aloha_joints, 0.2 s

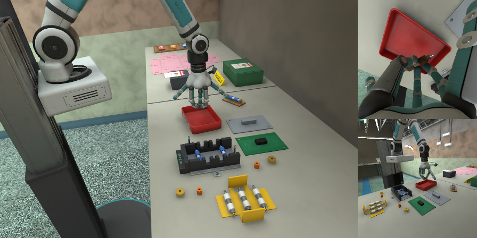R joints 12 34 118 -1 28 116, 507 -93 93, 0 -1 -100, -60 -80 1, 16, tips 0 -12 148, 113 -36 129, 11 15 146, -11 15 147, -113 -37 129. Torso joints 796. Base. Camera 63 -825 555, 36 77 -52, 88 -47 -9
[0.205, 0.596, 2.056, -0.012, 0.487, 2.019, 0.10, 0.000, -0.012, 0.148, 0.113, -0.036, 0.129, 0.011, 0.015, 0.146, -0.011, 0.015, 0.147, -0.113, -0.037, 0.129, 0.796, 0.000, 0.000, 0.000]

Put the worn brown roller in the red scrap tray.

[0.182, 0.652, 2.034, 0.004, 0.456, 2.003, 0.01, 0.000, -0.008, 0.146, 0.113, -0.036, 0.129, 0.009, 0.013, 0.145, -0.010, 0.012, 0.146, -0.113, -0.037, 0.129, 0.796, 0.000, 0.000, 0.000]
